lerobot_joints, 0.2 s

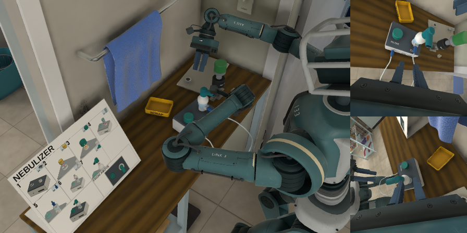R joints 86 20 -73 46 -65 93 -50, 586 -90 236, -19 60 -78, 95 -9 -31, 24. L joints 81 27 -83 128 -126 87 101, 401 7 191, 48 -24 -84, -3 -96 26, 24. Torso joints 398. Base. Camera -74 859 1196, 43 -52 -74, -77 -64 1
{"right_j1.pos": 86.1, "right_j2.pos": 20.3, "right_j3.pos": -73.0, "right_j4.pos": 46.1, "right_j5.pos": -64.9, "right_j6.pos": 92.7, "right_j7.pos": -50.4, "right_grip.pos": 22, "left_j1.pos": 80.9, "left_j2.pos": 27.5, "left_j3.pos": -83.1, "left_j4.pos": 127.8, "left_j5.pos": -125.8, "left_j6.pos": 86.9, "left_j7.pos": 100.8, "left_grip.pos": 22, "t1.pos": 397.6, "forward.pos": 0.0, "left.pos": 0.0, "turn_left.pos": 0.0}

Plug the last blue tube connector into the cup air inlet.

{"done": true}
